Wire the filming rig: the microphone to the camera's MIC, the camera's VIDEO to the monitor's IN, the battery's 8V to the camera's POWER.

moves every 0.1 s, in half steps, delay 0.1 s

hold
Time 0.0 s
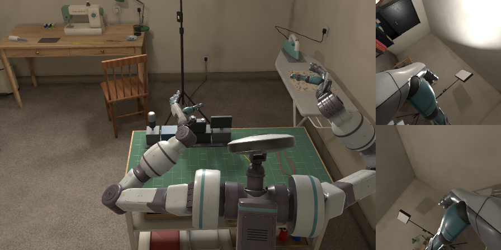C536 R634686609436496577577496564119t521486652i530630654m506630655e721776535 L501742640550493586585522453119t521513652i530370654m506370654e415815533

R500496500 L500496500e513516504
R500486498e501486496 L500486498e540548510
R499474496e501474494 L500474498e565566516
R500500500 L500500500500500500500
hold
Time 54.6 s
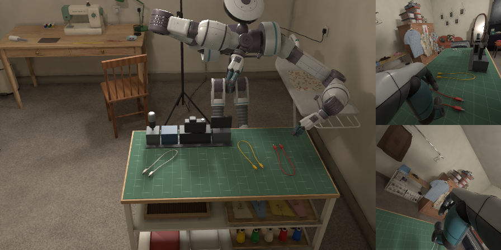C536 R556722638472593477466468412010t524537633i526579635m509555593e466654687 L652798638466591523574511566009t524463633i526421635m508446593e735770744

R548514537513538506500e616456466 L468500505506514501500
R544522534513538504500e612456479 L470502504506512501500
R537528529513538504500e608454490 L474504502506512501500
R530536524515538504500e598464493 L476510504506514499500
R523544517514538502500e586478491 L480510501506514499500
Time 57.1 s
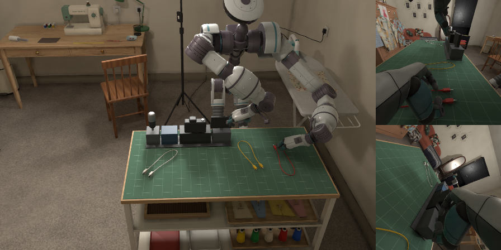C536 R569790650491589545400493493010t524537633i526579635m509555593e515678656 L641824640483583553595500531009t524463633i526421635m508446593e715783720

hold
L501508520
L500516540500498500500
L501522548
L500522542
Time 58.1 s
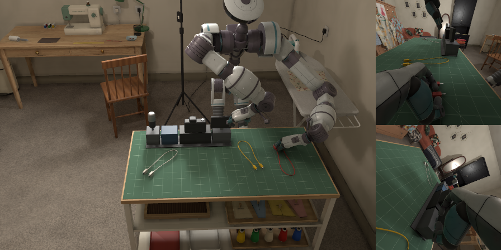C536 R569791650491589545400493493010t524537633i526579635m509555593e515677656 L641831651483583553595500531009t524463633i526421635m508446593e719785729

L512506500500510500500
L512510502500512500500
R500500500 L510512502500512500500
Li499499500
L502506502502504498500
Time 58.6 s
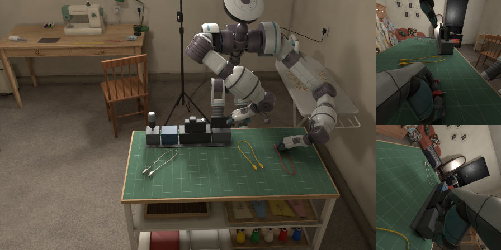C536 R569790650490589545400493493010t524537633i526579635m509555593e515677656 L644833651487583554598501522009t524463633i527422635m508446593e718785727

hold
hold
hold
Lt500499500i500501500
Lt500496500i500505500
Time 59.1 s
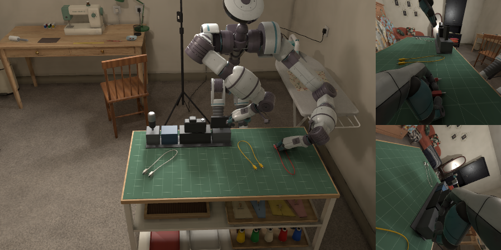C536 R569790650491589545400493493010t524537633i526579635m509555593e515677656 L644833651488583554598500521009t524463633i526421635m508446593e718785727

hold
Lt500496500i501505500
Li501505500
Lt500498500i501505500
Lt500497500i500502500
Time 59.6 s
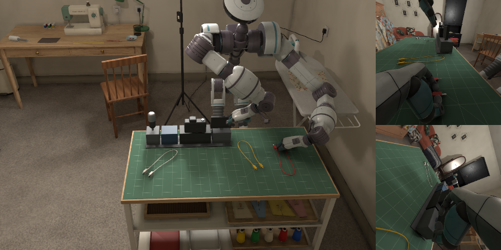C536 R569790650491589545400493493010t524537633i526579635m509555593e515677656 L644833651489583554598500521002t524458633i527427635m508446593e718785727

Lt501494497i501507496m500500498
Lt502484491i503516490m500501496
Lt502481489i504519488
Lt501486492i502515491m500500496
L500502500t501488495i502513494m500500496
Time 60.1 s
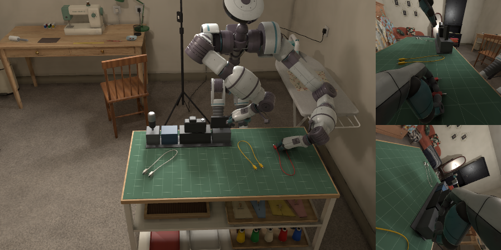C536 R569790650491589545400493493010t524537633i526579635m509555593e515677656 L644833651488583554598500521000t525456632i527429635m508446590e718785727

Lt501489495i502512494m500500496
Lm500500496
Lt502486493i503514492m500500496
Lt502484492i503516491m500500496
Lt502481490i504518489m500500496
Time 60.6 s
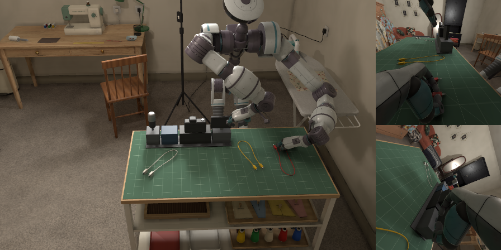C536 R569790650491589545400493493010t524537633i526579635m509555593e515677656 L644833651488583554598500521000t525457633i528430635m508446583e718785727

L500500500t501485492i501515491m501500497
Lt500489495i499511494m500499497
Lt502486493i502514492
Lt503483492i504516490m500498499
L508494497t503480489i504519487
L521486493t504478488i505521486
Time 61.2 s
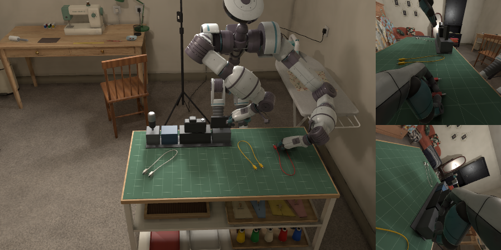C536 R569790650491589545400493493010t524537633i526579635m509555593e515677656 L644833651488583554598500521000t524457633i527430636m509445578e718785727

R510500499 L538480486t504477487i505522485
R524502500 L552482480t503481490i504519488m500500499
R555508500 L559486475t503485493i503515491m500499498
R585512497 L565490472t502489495i502511493
R603514499e589526489 L566492470m500501500
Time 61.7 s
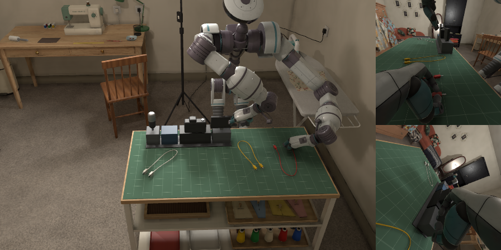C536 R573791650491589545400493493010t524537633i526579635m509555593e519679655 L654829648488583554598500521000t524457633i527430636m509444577e720782726

R605516498e594528494 L566492468m500501501e500492490
R603520501e592532496 L559492465i502512493e498480472
R601524499e591538498 L555492459500502498500t502488494m500500501
R599530499e581554498 L552494454t503485493i503515491m500500501
R599536499e564590492 L549502450t503482491i504517489
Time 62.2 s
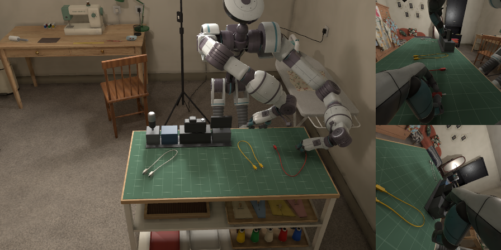C536 R600795649490589545401492493010t524537633i526579635m509555593e543687653 L670827639488583554598500521000t524457633i527430636m509444577e720777720

R595544498e547620491 L548498444t503480489i504519487
R585558497e544636495 L548498444500502498500t504478487i505521485
R569568500e535632503 L536500458t504475486i505524484
R553568500e529618508 L522498474
R535560503e524586511 L509500491
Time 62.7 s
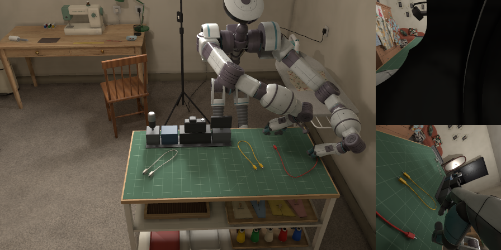C536 R622807649490588546401492493010t524537633i526579635m509555593e557715652 L682827626488583555598500520000t524457633i527430636m509444578e713773708

R525550502e522556511 Lt503478487i504522485
R516534500e517532508 L500498500t503482490i503518488m500499498
R512528500e513524506 Lt502486493i502515491
R506514497e507512503 Lt502490495i502512493
R502504498 Li502512493m500500501
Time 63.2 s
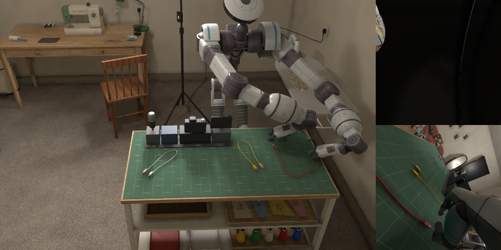C536 R629819649490589545401493493010t524537633i526579635m509555593e562730655 L683827625489583555598500520000t524456633i527430636m509443577e712772706

R500502500
hold
R500502500500498500500
R500518502500492500500
R503538504500486500500e507528507
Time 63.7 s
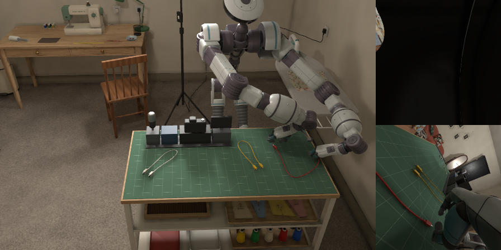C536 R629820649490589545400493493010t524537633i526579635m509555593e563730655 L683827625489583555598500520000t524457633i527430636m509443577e712772706

R503550504500482500500e509542509
R502548502500482500500e507542509
R502542502498486498500e505534509
R502536502e503530508
R500524502e501520506
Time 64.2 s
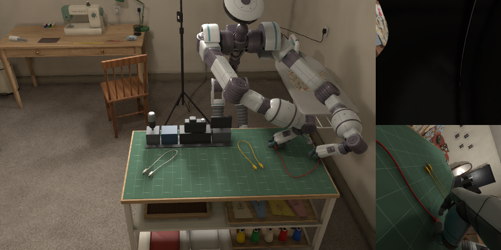C536 R630830650485589544402493480010t524537633i526579635m509555593e565739657 L683827625489583555598500520000t524457633i527430636m509443577e713772706

hold
R498506500500500500500
hold
Lt502489495m500501501
Rt500503501i500496501
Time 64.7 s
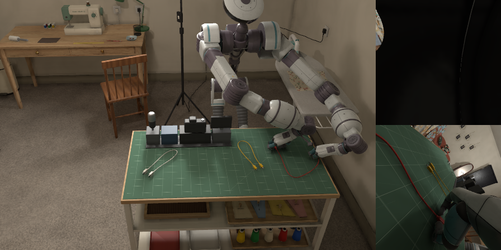C536 R630833650485589543403494479010t524537632i526579635m509555593e565741658 L683827625489583555598500520000t524457633i527430636m509443577e712772706

R500502500t500504501
Ri500495501
R500502502t501503500i501495500
Rt500503500i501494500
Ri501494500
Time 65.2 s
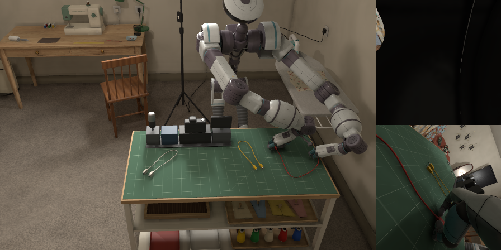C536 R629832649485589543402493479004t524541633i526576636m509555593e565741658 L683827625489583555598499520000t524457633i527430636m509444578e712772706

R502502502t500503500i501495500
R502502502t500501499i500497499
R502502502t502511494i502489493m500499497
Rt503520488i504481487m500499496
Rt504523487i505478486m500499496
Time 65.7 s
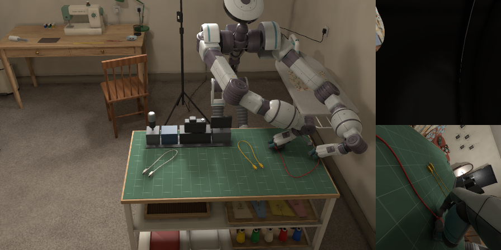C536 R630832650485589543402493479000t524544633i527571635m509555592e565741658 L683827625489583555598499520000t524457633i527430636m509444578e712772706

Rt503519490i504482489m500500496
Rt502516492i503484491m500500496
R500500500t502512494i503487493m500500496
Ri501488494m500500496
Rt501512494i500487493m500500496
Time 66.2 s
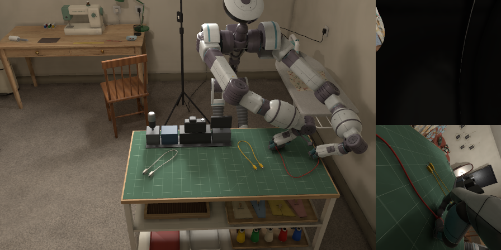C536 R630832650485589543402493479000t525545633i530571635m509554585e565741658 L683827625489583555598500520000t524457633i527430636m509444578e712772706

Rt501511495i500489494m500500496
R500500500i502489494m500500496 L500498500
R494490501m500501497 L498488498
R488474500500500498500 L494474499
R478458499500496498500m500501499e469462482 L492460499500494500500
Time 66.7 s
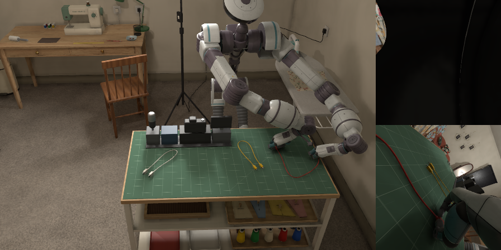C536 R629832650485589543403493479000t524544633i528571635m509554579e564741657 L683826625489583555598500520000t524457633i527430636m509444578e713772706

R472448502500490498500e469448480 L490452500500488500500
R468444503500480500500t502512494i502488493e473440482 L492452499500476500500t502488494i503513492
R472446502500470502500e478440485 L492454499500468502500t502489495i503512493
R472448502501466504500t502515492i502485491e480442489 L496456501500462502500t502488494i503513492
R474450504503464504500t502517491i501483490e480444491 L494456501500460502500t502485493i502515491
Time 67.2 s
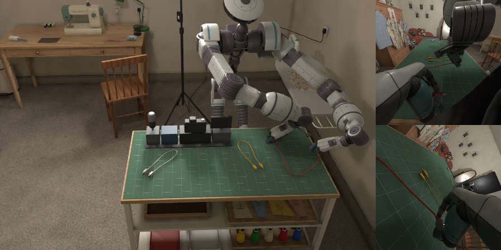C536 R622819650480590540406494466000t525544633i529571635m509555578e557728653 L680814624482583552594499534000t525457633i529430636m509444578e718770712

R472448502502464502500t502519489i500481488 L494452501498460500500t502483491i502517489
R472450504500464502500t503522487i499479486 L492456503500460500500t503480489i503519487
R474448504500466500500t504524486i502477484 L492454501500460502500t504478487i505521485
R474450504500466500500e477434497 L494454501498460502500t504475485i505523483
R474452502500466500500e484414502 L494456503498460502500t504475486
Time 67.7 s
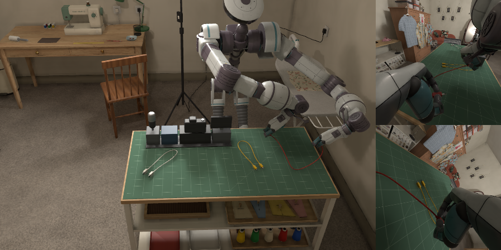C536 R615806651468589532421493439000t523545633i527571636m509555578e551714651 L678803624466583544577499563000t524457633i527430636m509444578e728769725

R476450504500464502500e489398508 L492456503498460502500
R474448504500464502500e492394513 L492454503500460502500
R473450506502466500500e484396517 L492456503500460500500
R472448504500466500500e476410516 L492452501498460500500
R472450504500466500500e466432513 L490456501498462500500e532466550
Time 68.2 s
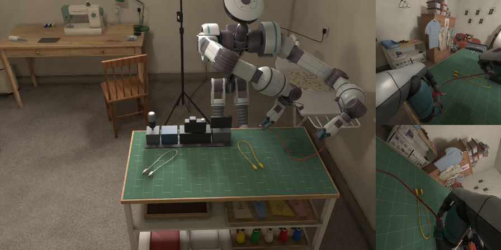C536 R608794651459589520444493417000t523545633i527571636m509555578e547689653 L675791624453583529551499586000t525456633i528430636m509444578e737764738

R472452504500466500500e455444511 L490458501500462502500e518478528
R472448502500466500500 L492452501498460500500e529456542
R470454504502464500500 L488460504498460500500e529454542
R470448504500464500500 L490454503498460500500
R470450504500466500500 L488454504500462500500
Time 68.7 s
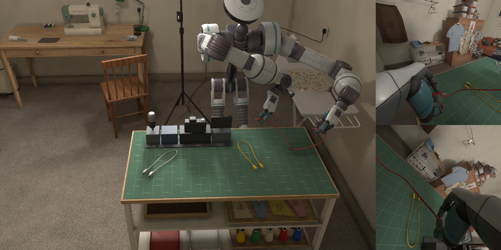C536 R601782651455589507472494404000t524545633i527571636m509555578e536674656 L673780623446584511519500598000t525456633i528430636m509444578e744754749

R468454505500466500500 L488456504500462500500
R468454503502466500500 L488456502500462500500
R466452503502466500500 L486456502500462500500
R466454505500466500500 L484456502500462500500
R466454505500466498500e409478524 L486454500498462500500
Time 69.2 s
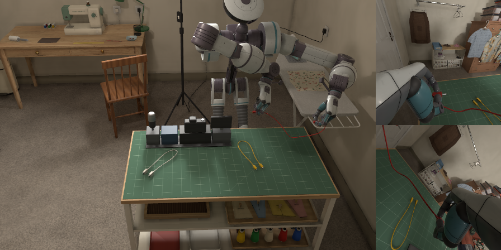C536 R593769652455589493503494400000t523545633i527571636m509555578e520662662 L670768623445583493486499599000t525456633i528430636m509444578e748746754

R468460503500468498500e408490522 L488458500498464498500
R472466502502474500500e420490522 L488466500500470498500
R478472501500480500500 L490474500502478500500
R486480502500486500500 L494482501502484500500
R494490501500492500500t506523487i505478485 L500490500500490500500
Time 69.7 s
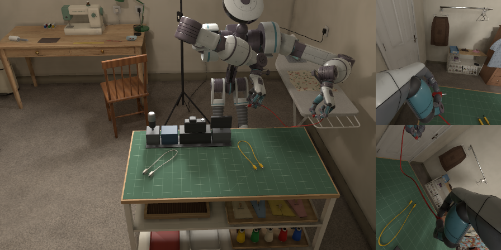C536 R585759652459589482528494404000t523545633i527571636m509555578e500657668 L667758623450583477459500591000t525456633i528430636m509444578e747746751

Rt505519490i504481488m500501499 L500498500t504478488i504521486
R500500498t504515492i503484490m500501498 Lt503482490i503518488m500499498
Rt504512494i502488493m500501498 Lt502486493i502514491m500499497
Rt503510495i500489493 Lt502489495i502511493m500500498
Rm500500501 Lt503488494i503513492m500500501
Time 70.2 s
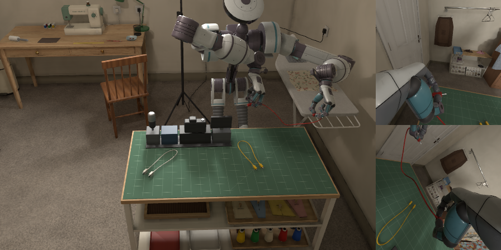C536 R585758652460589481532494405000t525545633i531570635m509557577e497657669 L667757623451583475455500589000t524457633i527430636m509443577e747747750

Lt502489495i502511493
Lm500500502
hold
hold
hold
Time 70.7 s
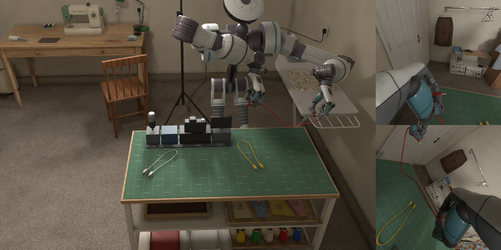C536 R585758652460589481532494405000t526544633i527571635m509557577e497657669 L667757623451583475455500589000t525457633i527430636m509444578e747747750

hold
hold
B499498500
B498496500
B497494500
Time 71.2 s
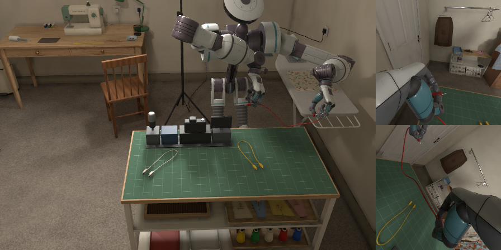C536 R585758652460589481532494405000t526544633i527571635m509557577e497657669 L666757623451583475455500589000t525457633i527430636m509444578e746747750

B497492500
B496490501
B495488501
B494485501
B493483500
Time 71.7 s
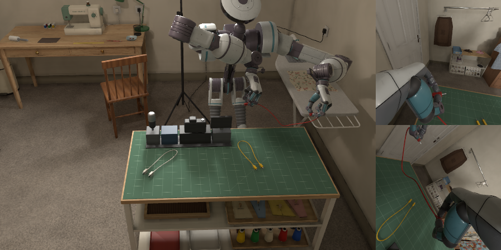C536 R580758654460589481532494405000t526544633i527571635m509557577e493657670 L662757624451583475455500589000t525457633i527430636m509444578e742747752

B492481501
B491480501
B491478501
B490476501
Rt501511494i502489494m500499501 B489474501
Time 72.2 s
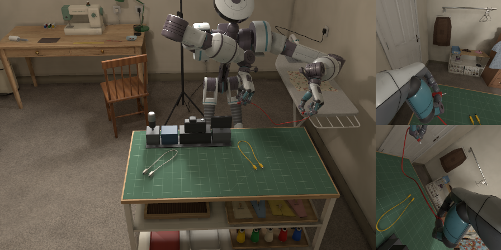C536 R571758657460589480532494405000t526544633i527571635m509557577e483657674 L653757628451583475454500589000t525457633i527430636m509444578e732747756

B488473501
B488471501
B487469501
B486468501
B486467501
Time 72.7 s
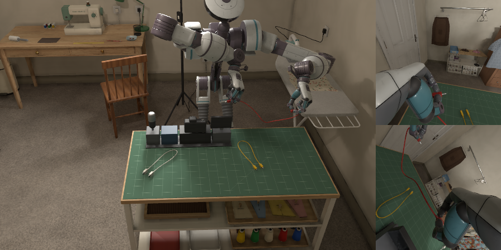C536 R557758662460589480532494406000t525544633i527571635m509556578e469657678 L639757633451583474454500589000t525457633i527430636m509444578e718747761

B485465502
B485463502
B484462502
B484462501
B483461501
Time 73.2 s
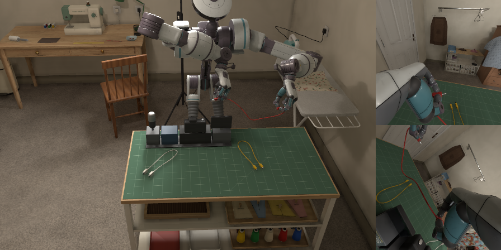C536 R539758668460589480533494406000t525544633i527571635m509556578e451657684 L621757640451583474454500589000t525457633i527430636m509444578e699747768

B483460501
B482459502
B482458502
B482457502
B482457502
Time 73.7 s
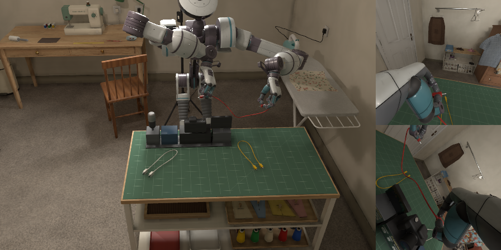C536 R518758675460589480533494406000t525544633i527571635m509556578e430657690 L601757647451583474453500588000t525457633i527430636m509444578e678747776

B482457502
B482457502
B482456502
B481456502
B481456501
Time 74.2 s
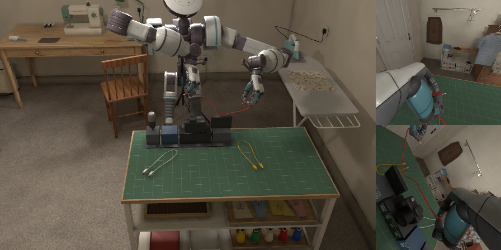C536 R496758682460589480534494406000t525544633i527571635m509556578e408657697 L579757655451583473453500588000t525457633i527430636m509444578e656747784

B481457501
B482457502
B482457502
B482457502
B482458502
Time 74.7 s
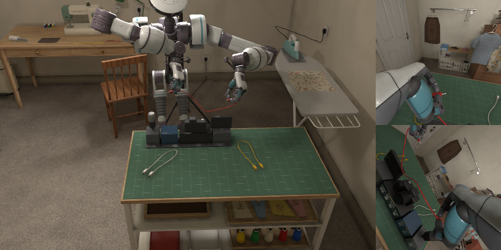C536 R474758689460589479535494406000t525544633i527571635m509556578e386657703 L557757663451583473452500588000t525457633i527430636m509444578e633747792

Rt500511495 B483459502
B483460501
B483460501
B484461502
B484462502
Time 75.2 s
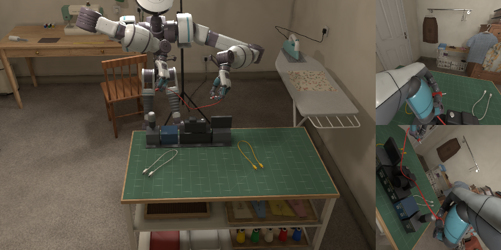C536 R453758696460589479535494407000t524544633i527571635m509556578e365657709 L536757670452583473452500587000t525457633i527430636m509444578e611747800

B485464501
B485465501
B486466501
B486467502
B487469501
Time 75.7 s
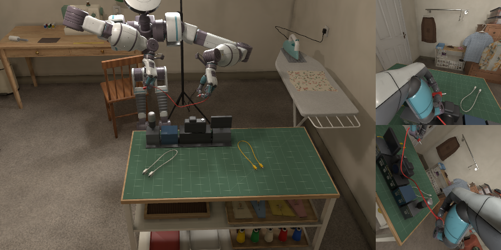C536 R435758701460589479536494407000t524544633i527571635m509556578e346657715 L518757676452583473451500587000t525457633i527430636m509444578e592747806

B487471501
B488472501
B489474502
B490476501
B490478501
